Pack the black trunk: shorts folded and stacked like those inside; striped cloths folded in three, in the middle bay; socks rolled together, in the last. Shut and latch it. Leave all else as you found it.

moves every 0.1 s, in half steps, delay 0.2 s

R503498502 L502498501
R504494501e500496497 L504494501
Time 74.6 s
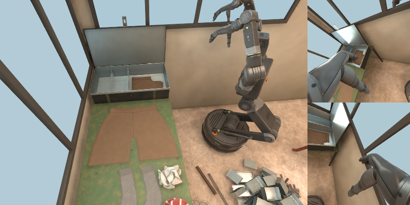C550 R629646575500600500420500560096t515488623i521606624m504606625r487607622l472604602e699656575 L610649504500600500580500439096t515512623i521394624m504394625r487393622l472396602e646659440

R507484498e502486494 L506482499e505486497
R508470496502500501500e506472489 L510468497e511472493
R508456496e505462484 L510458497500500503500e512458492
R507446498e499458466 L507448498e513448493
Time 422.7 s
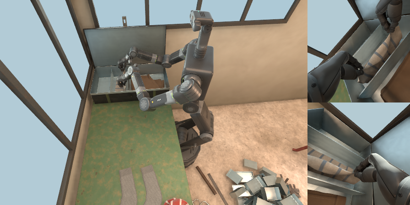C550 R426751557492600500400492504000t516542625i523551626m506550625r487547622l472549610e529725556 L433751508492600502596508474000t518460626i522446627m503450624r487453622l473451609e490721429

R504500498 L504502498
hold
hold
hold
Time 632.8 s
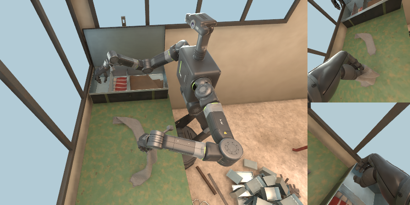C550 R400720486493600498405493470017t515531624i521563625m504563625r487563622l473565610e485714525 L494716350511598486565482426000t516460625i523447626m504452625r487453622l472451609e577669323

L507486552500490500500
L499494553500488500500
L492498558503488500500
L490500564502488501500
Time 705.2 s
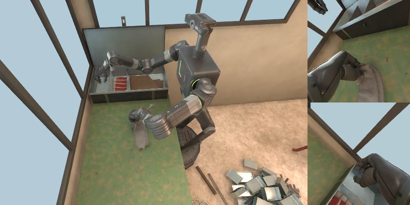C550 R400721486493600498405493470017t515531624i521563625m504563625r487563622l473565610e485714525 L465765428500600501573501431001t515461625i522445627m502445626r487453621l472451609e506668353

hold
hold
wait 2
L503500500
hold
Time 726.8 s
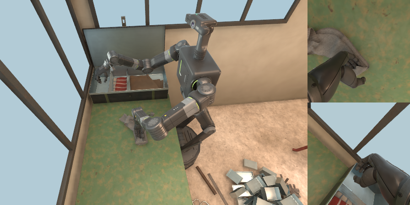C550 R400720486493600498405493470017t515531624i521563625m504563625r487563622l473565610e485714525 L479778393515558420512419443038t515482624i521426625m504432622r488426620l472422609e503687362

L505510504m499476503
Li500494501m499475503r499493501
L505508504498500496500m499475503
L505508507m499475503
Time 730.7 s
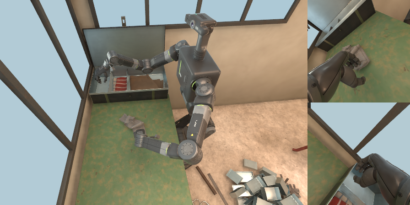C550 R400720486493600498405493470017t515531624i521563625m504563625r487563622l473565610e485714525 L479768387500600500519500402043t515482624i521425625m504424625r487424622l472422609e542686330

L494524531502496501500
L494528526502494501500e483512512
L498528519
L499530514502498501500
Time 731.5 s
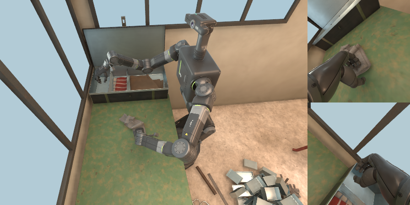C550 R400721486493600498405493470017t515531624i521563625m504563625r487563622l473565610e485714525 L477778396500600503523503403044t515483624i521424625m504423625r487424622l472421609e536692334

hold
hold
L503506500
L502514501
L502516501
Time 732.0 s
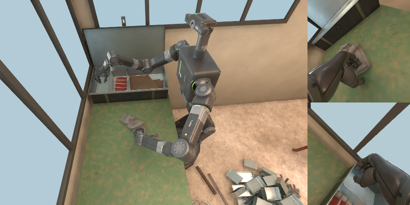C550 R400721486493600498405493470017t515531624i521563625m504563625r487563622l473565610e485714525 L477780396499600503523503403044t515483624i521424625m504423625r487424622l472421609e536693335

L502512501
L503510500
Lr500499500
hold
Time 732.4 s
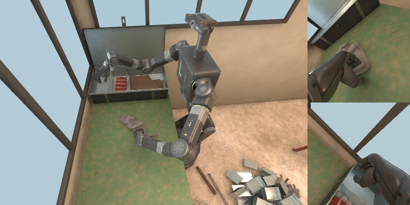C550 R400720486493600498405493470017t515531624i521563625m504563625r487563622l473565610e485714525 L477782397499600503523503403043t515483624i521424625m504424624r487424622l472421609e535695336

Li499499501
Lm500498502
L504506501t500495500i500505500m500503501r500505500l500507500
L503508502i500506500
L502508504i500506500m500504501r500506500l500506500
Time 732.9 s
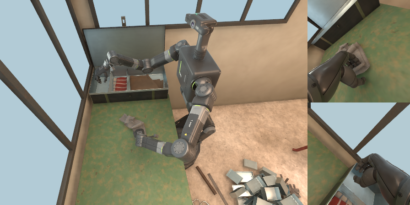C550 R400721486493600498405493470017t515531624i521563625m504563625r487563622l473565610e485714525 L477782397499600504523504403043t515483624i521425626m504425624r487423622l472422609e536695336

L503508502498498499500t500496500i500506500m500504501r500506500l501505500
L503508502t500496500i500506500m500503501r500506500l501506500
L503508502498500499500t500496500i500507500m500503501r500506500l500505500
L503508502t500496500i500507500m500503501r500506500l500504500
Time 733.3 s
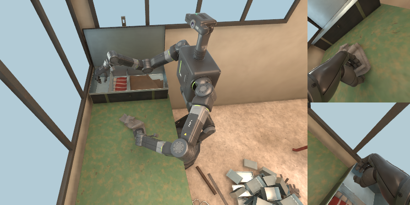C550 R400721486493600498405493470017t515531624i521563625m504563625r487563622l473565610e485714525 L476782398499600504524504403031t515477624i521431626m504431624r487431622l472431609e535696336

L503508502498500499500t500496500i500507499m500503501r500506500l500504500
L503508502t500496500i500508499m500503501r500506499l500504500
L503508502500500500500t500495500i500507499m500503501r500507499l500504500
L503508502t500495500i500506500m500502502r500506500l500504500
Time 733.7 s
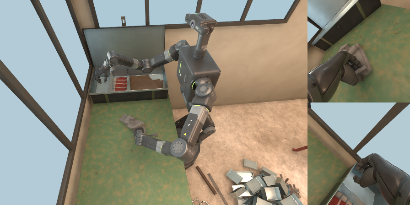C550 R400721486493600498405493470017t515531624i521563625m504563625r487563622l473565610e485714525 L476782399499600505524505403020t515472624i521438626m504436624r487438622l472436609e535696336

L503508502500500500500t500495500i500506500m500502502r500505500l500504500
L503508502501500498500t500495500i500506500m500502502r500506500l500504500
L503508502501500498500t500494500i500507499m500503501r500506500l500505500
L504508501501500498500t500494500i500507499m500503501r501506500l500505500
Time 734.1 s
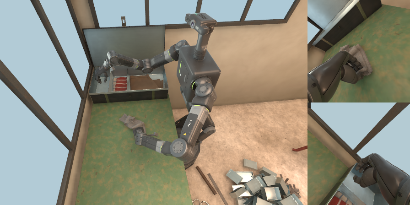C550 R400720486493600498405493470017t515531624i521563625m504563625r487563622l473565610e485714525 L475782401498600506524506403009t515467625i521444626m504442624r487444622l472442609e534696337

L504510501502500501500t500493499i500507498m500503501r501506499l500505500
Lt500496499m500503501l500505500
Li499502500m500504501
Lt500488497i499504499m499500500r500501500
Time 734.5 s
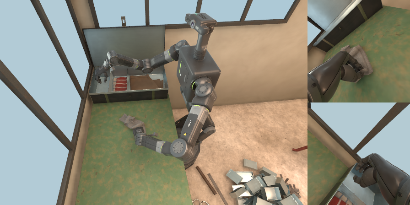C550 R400721486493600498405493470017t515531624i521563625m504563625r487563622l473565610e485714525 L475782401498600508524508403003t515466626i522449626m504446625r488451622l472448609e535697337

Lt502473491i498513495m500504498
Lt504460481i498520490m500508495
Lt505457477i497523489m501510495
hold
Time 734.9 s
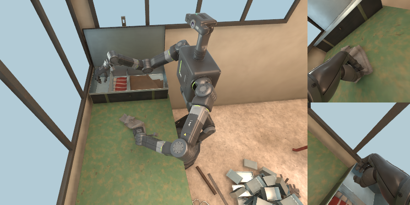C550 R400721486493600498405493470017t515531624i521563625m504563625r487563622l473565610e485714525 L475782401497600508524508403001t515464626i521449626m504447625r488452622l472451609e535697337

Li498524488
Lt505458477
Li497524488
hold
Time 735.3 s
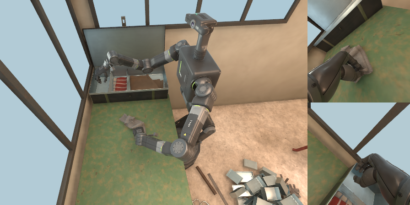C550 R400721486493600498405493470017t515531624i521563625m504563625r487563622l473565610e485714525 L475782401497600508524508403000t515462625i521449626m505447624r488452622l472451609e535697337

L504508498
L505502497498502499500m500510495
L506496492497502498500
L505488484494502498500
L507482478494502498500e500478490
L507480472494504498500
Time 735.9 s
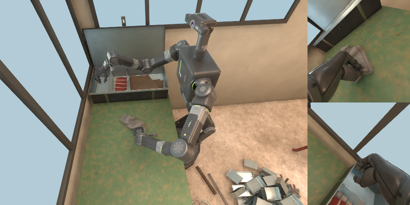C550 R400721486493600498405493470017t515531624i521563625m504563625r487563622l473565610e485714525 L476781400499600507523507403000t515462625i522448626m504447624r488453622l472451609e535697337

L508484471496502499500
L509488469496502499500m501510495
L509490469496502499500
L508492471496502499500
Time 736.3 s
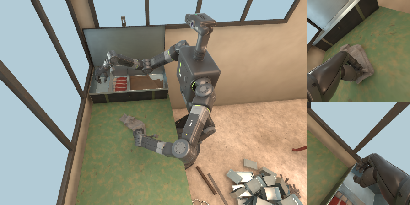C550 R400720486493600498405493470017t515531624i521563625m504563625r487563622l473565610e485714525 L477778394500600503522503402000t515461625i522448626m504447625r488453622l472451609e536693334

L506494477496502499500
hold
L502498497
hold
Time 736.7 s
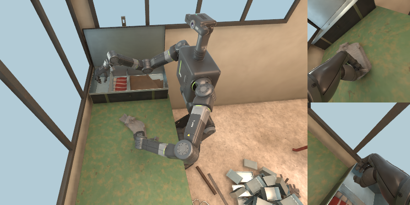C550 R400720486493600498405493470017t515531624i521563625m504563625r487563622l473565610e485714525 L478777388500600500520500402000t515461625i522448626m505447625r488453622l472451609e539691333

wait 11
L501494506493500499500
L501488511487500497500
L501482518478500495500
L499482520472500493500
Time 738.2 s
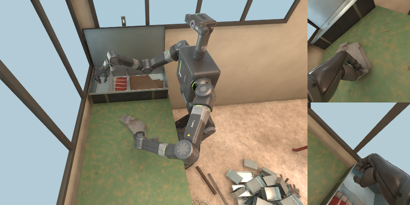C550 R400721486493600498405493470017t515531624i521563625m504563625r487563622l473565610e485714525 L478777388501600499520498402000t514461625i522448626m505447625r488453622l472451609e539691333

L499484524469500494500e452472518
L499490524468500495500e449474523
L499494524468500495500
L497498526468500492500
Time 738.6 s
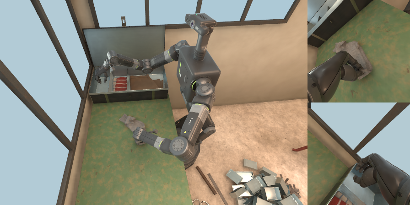C550 R400720486493600498405493470017t515531624i521563625m504563625r487563622l473565610e485714525 L478774391505598481520480404000t514461625i522448626m505447625r488453622l472451609e531686335

L496498527468500492500
L496498527468500495500
L497500526468500495500
L497502526469500494500
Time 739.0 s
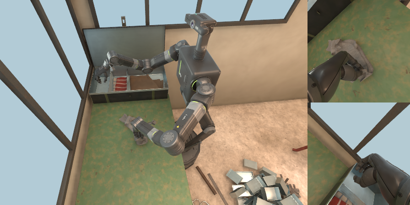C550 R400721486493600498405493470017t515531624i521563625m504563625r487563622l473565610e485714525 L477774395509591460518459411000t514460625i522448626m505447625r488453622l472451609e520684342

L496506525469500494500
L496510525469500494500
L497516526469500494500
L497520526469500494500e452512577
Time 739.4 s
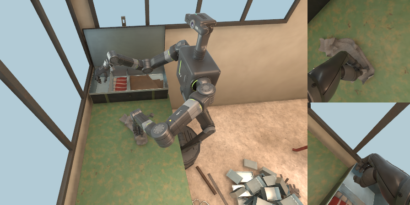C550 R400721486493600498405493470017t515531624i521563625m504563625r487563622l473565610e485714525 L476774400513580441516440422000t514460625i522448626m505447625r488453622l472451609e509684352

L499518520474500494500
L499512514481500498500
L501506506490502500500
L502502501
